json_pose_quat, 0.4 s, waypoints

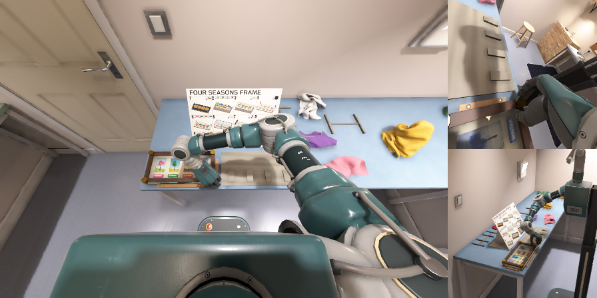R 318 56 831, 1 1 -100, -63 -77 -1, 30, tips 15 24 124, 24 70 125, 6 69 125, -10 40 66, -21 39 60. Base. Head 0 62. Camera 118 -1 1496, 47 0 -88, 0 -100 0
{"arm": {"position": [0.318, 0.056, 0.831], "rotation": [0.004, -0.942, 0.337, -0.004], "gripper": 0.030, "thumb": [0.015, 0.024, 0.124], "index": [0.024, 0.070, 0.125], "middle": [0.006, 0.069, 0.125], "ring": [-0.010, 0.040, 0.066], "little": [-0.021, 0.039, 0.060]}, "base": [0.000, 0.000, 0.000], "head": [0.001, 1.081]}

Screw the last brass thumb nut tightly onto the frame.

{"arm": {"rotation": [0.004, -0.936, 0.353, -0.003], "gripper": 0.021, "thumb": [0.015, 0.028, 0.124], "index": [0.023, 0.065, 0.125], "middle": [0.006, 0.065, 0.125]}}
